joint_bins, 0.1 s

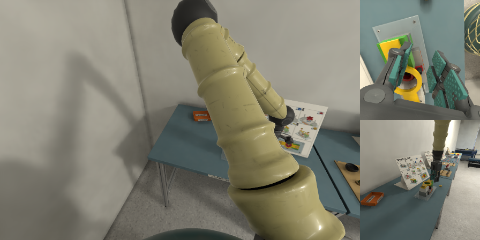R joints 123 -2 -61 130 77 -49 46, 392 -589 118, -1 -1 -100, -33 94 0, 38. Torso joints 688. Base. Camera 129 -34 697, 72 -30 -63, -39 -92 0

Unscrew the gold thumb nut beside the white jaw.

125 121 127 126 127 122 168 87 128 128 128 128
